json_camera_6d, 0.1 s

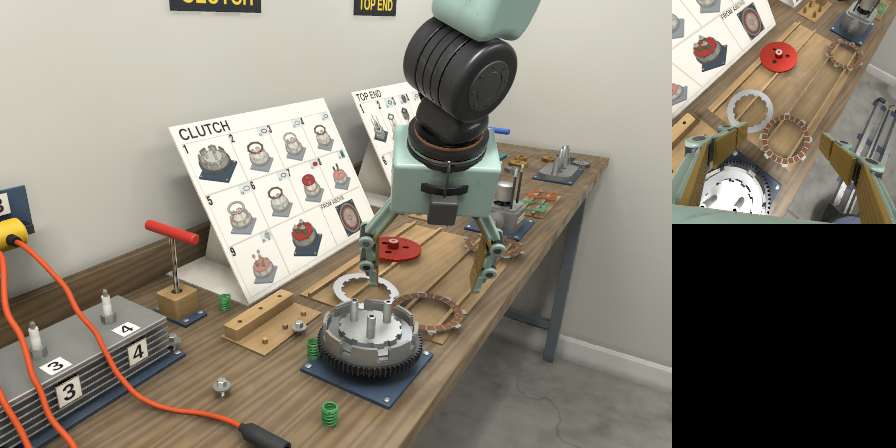R 131 76 785, 2 70 72, 100 5 -8, 135. Camera 1250, 2 -93 -36
{"arm": {"position": [0.131, 0.076, 0.785], "rotation": [0.092, -0.717, 0.691, 0.996, 0.054, -0.077], "gripper": 0.135}}

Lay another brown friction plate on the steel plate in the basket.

{"arm": {"position": [0.138, 0.081, 0.796], "rotation": [0.025, -0.744, 0.668, 1.000, 0.019, -0.016], "gripper": 0.135}}
